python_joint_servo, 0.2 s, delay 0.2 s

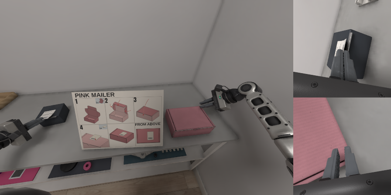R joints 44 35 -27 69 75 -79 -92, 575 -242 123, 26 55 -79, 93 6 35, 12. L joints 134 129 -144 75 -25 34 0, 329 638 97, 94 1 -34, -33 -18 -93, 0. Torso joints 464. Base. Head 10 42. Camera 123 15 544, 73 13 -67, 17 -98 0
right.servo_j([0.767, 0.605, -0.474, 1.196, 1.313, -1.383, -1.603])
right.gripper.move(0.012)
left.servo_j([2.338, 2.249, -2.515, 1.304, -0.442, 0.593, -0.004])
left.gripper.move(0.000)
torso.move(0.464)
base.move(0.000, 0.000, 0.000)
head.move(0.176, 0.733)

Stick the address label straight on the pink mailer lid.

right.servo_j([0.767, 0.605, -0.474, 1.194, 1.313, -1.383, -1.604])
left.servo_j([2.030, 2.230, -2.273, 1.564, -0.428, 0.460, 0.148])
head.move(0.173, 0.732)
